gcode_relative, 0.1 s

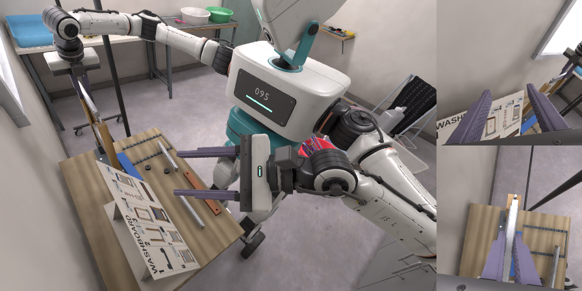R 485 -498 376, -2 -28 -96, -100 9 0, 13. L 479 67 499, 52 -77 -38, -56 -64 52, 62. Base. Camera 632 261 832, -55 -44 -71, -71 69 13

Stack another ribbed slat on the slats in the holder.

T1 G91 G1 X-0.5 Y0.3 Z-3.1 A-0.3 B-0.2 C0.0 S0.4
